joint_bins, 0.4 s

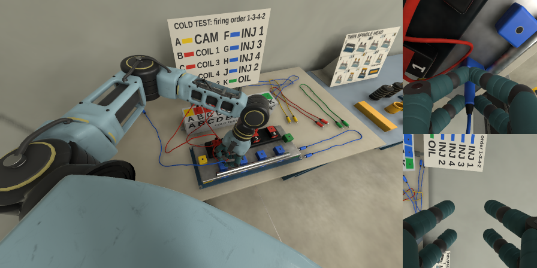R joints 70 97 -55 115 145 -35 -51, 510 -290 1238, 70 69 -21, 8 21 97, 30, tips 19 -23 131, 19 23 131, -19 23 131, -19 -23 131. L joints 84 20 -95 106 98 -91 162, 322 20 919, -27 9 -96, -25 -97 -3, 0, tips 19 4 129, 19 -5 130, -19 -12 131, -19 11 131. Torso joints 705. Base. Head 25 58. Camera 116 27 1390, 48 22 -85, 42 -91 0

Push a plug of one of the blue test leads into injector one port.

128 127 128 127 127 128 128 69 128 128 128 128 128 128 128 128 128 128 128 128 124 127 125 123 124 131 125 0 128 128 128 128 128 128 128 128 128 128 128 128 128 128 128 128 128 128
